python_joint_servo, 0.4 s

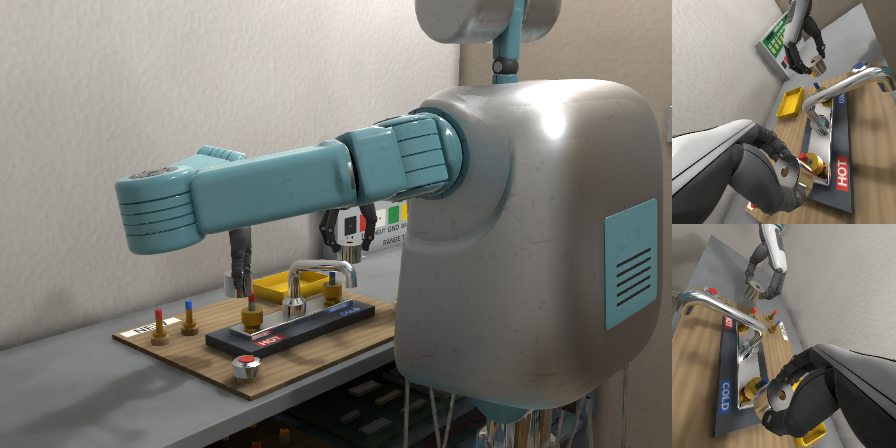R joints 41 28 -34 125 47 -93 11, 427 -99 150, 0 0 -100, 70 71 0, 41, tips 15 19 124, 24 75 126, 7 75 125. L joints 77 62 -78 124 70 -55 17, 433 180 149, 0 0 -100, -69 73 0, 41, tips 16 -19 124, 23 -74 125, 6 -75 125. Torso joints 353. Base. Camera -545 1053 546, 64 -73 -23, -75 -66 0
right.servo_j([0.707, 0.492, -0.593, 2.181, 0.817, -1.619, 0.197])
right.gripper.move(0.041)
right.move_thumb(0.015, 0.019, 0.124)
right.move_index(0.024, 0.075, 0.126)
right.move_middle(0.007, 0.075, 0.125)
left.servo_j([1.342, 1.088, -1.369, 2.163, 1.223, -0.961, 0.303])
left.gripper.move(0.041)
left.move_thumb(0.016, -0.019, 0.124)
left.move_index(0.023, -0.074, 0.125)
left.move_middle(0.006, -0.075, 0.125)
torso.move(0.353)
base.move(0.000, 0.000, 0.000)

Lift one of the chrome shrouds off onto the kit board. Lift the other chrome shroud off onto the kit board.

right.servo_j([0.452, 0.676, -0.463, 2.224, 0.859, -1.438, 0.050])
right.gripper.move(0.027)
right.move_thumb(0.016, 0.034, 0.121)
right.move_index(0.023, 0.066, 0.124)
right.move_middle(0.007, 0.067, 0.123)
left.servo_j([1.204, 1.264, -1.407, 2.134, 1.251, -0.771, 0.096])
left.gripper.move(0.026)
left.move_thumb(0.017, -0.033, 0.121)
left.move_index(0.023, -0.067, 0.124)
left.move_middle(0.006, -0.067, 0.123)
